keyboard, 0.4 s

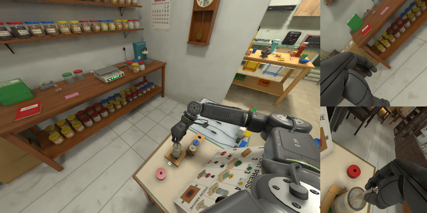R 96 509 317, -2 100 -1, -81 -2 -59, 4, tips 12 29 104, 20 45 105, 5 46 106, -8 35 49, -18 34 44. L -559 367 41, 0 100 0, 70 0 -71, 56, tips 13 -5 105, 20 -73 105, 5 -74 105, -8 -34 55, -18 -33 50. Base. Camera 685, 0 64 76, 100 0 0

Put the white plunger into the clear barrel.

R> z6 thumb 0 -10 2 index 1 7 1 middle 0 7 2
